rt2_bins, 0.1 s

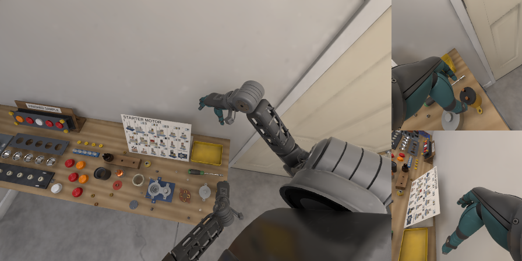R 374 -344 469, 0 0 -100, 100 0 0, 96, tips 15 -12 123, 21 106 124, 4 106 125, -13 107 122. L 127 -188 117, 0 1 -100, -50 87 0, 42, tips 15 -8 124, 15 -85 125, 6 -44 74, -10 -41 66. Base. Camera 200 -46 1026, 28 -32 -90, -75 -66 0

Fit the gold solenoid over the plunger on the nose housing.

0 128 128 128 128 128 128 0 128 128 128 128 128 128 128 128 128 128 128 128 128 128 118 128 128 128 144 128 128 128 128 128 128 128 128 128 128 128 128 128 128 128
